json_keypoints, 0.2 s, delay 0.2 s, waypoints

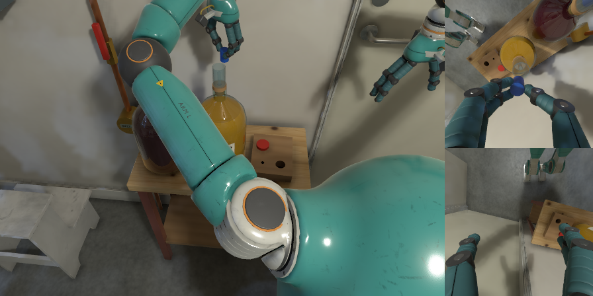R 372 -234 381, 0 0 -100, 0 100 0, 126, tips 0 -75 146, 12 74 147, -12 74 147. L 586 176 423, 8 -4 -100, 82 57 5, 14, tips 0 16 145, 12 -16 147, -12 -15 147. Base. Camera -145 315 867, 65 -11 -75, -19 -98 -2
{"right": {"points": [372.3, -233.9, 500.8, 372.3, -306.7, 380.7, 372.5, -160.6, 381.0], "thumb": [0.0, -74.9, 145.6], "index": [11.5, 73.6, 146.7], "middle": [-11.5, 73.6, 146.7]}, "left": {"points": [576.3, 180.0, 543.0, 600.6, 185.5, 424.3, 572.2, 166.0, 422.6], "thumb": [0.0, 15.8, 145.1], "index": [11.5, -16.5, 146.7], "middle": [-11.5, -14.9, 146.6]}, "base": [0.0, 0.0, 0.000]}

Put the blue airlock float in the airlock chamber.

{"right": {"points": [371.3, -233.7, 501.4, 371.4, -306.7, 381.4, 371.5, -160.6, 381.4]}, "left": {"points": [577.9, 197.3, 541.4, 590.7, 199.9, 421.7, 573.4, 189.9, 421.3], "thumb": [0.0, 7.7, 141.8], "index": [11.5, -8.5, 143.7], "middle": [-11.5, -8.4, 143.9]}, "base": [0.0, -0.7, 0.000]}
